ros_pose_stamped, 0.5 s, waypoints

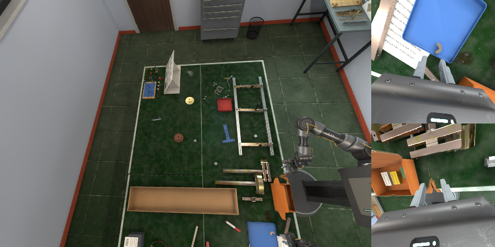R 421 -186 123, 21 23 -95, 3 -97 -23, 36. L 534 312 106, 24 4 -97, 23 -97 1, 31. Base. Camera 1119 -72 1584, 9 -37 -93, -99 0 -10
right_pose: {position: {x: 0.4207, y: -0.1858, z: 0.1226}, orientation: {x: -0.988, y: -0.003, z: -0.105, w: 0.117}}
right_gripper: {position: 0.0364}
left_pose: {position: {x: 0.5337, y: 0.3121, z: 0.1064}, orientation: {x: -0.986, y: -0.117, z: -0.122, w: 0.008}}
left_gripper: {position: 0.0314}
base: {forward: 0.0000, left: 0.0000, turn_left: 0.000}

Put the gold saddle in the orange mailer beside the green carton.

right_pose: {position: {x: 0.4203, y: -0.1857, z: 0.1227}, orientation: {x: -0.988, y: -0.004, z: -0.105, w: 0.117}}
left_pose: {position: {x: 0.5682, y: 0.2962, z: 0.1060}, orientation: {x: -0.984, y: -0.157, z: -0.087, w: 0.013}}
left_gripper: {position: 0.0284}
base: {forward: 0.0001, left: 0.0000, turn_left: 0.000}
